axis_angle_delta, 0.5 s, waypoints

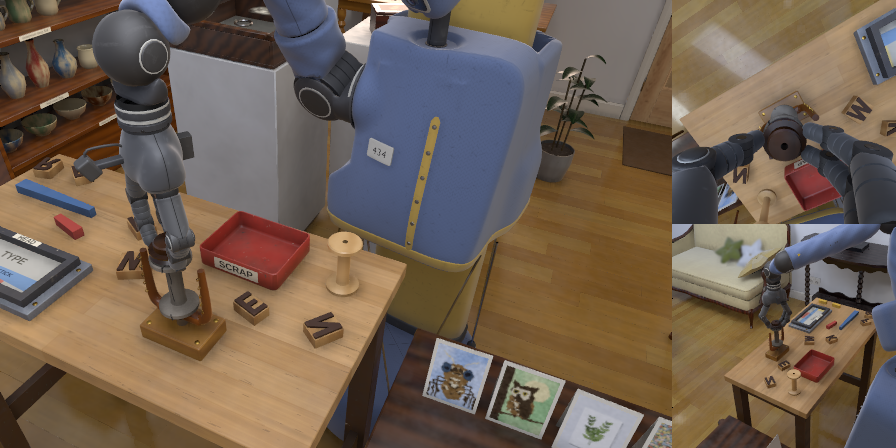R 700 -93 183, 0 0 -100, -41 -91 0, 44, tips 0 -35 176, 15 31 177, -15 32 178. Base. Camera 1063 384 646, -69 -41 -60, -54 84 4

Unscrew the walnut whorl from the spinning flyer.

position: -0.2 0.0 0.1; rotation: 0.00 0.00 1.00 56.0; gripper: 2.9; thumb: 0.0 1.9 -0.5; index: 0.0 -1.1 -0.3; middle: 0.0 -1.2 -0.3
base: 0.0 0.0 0.0
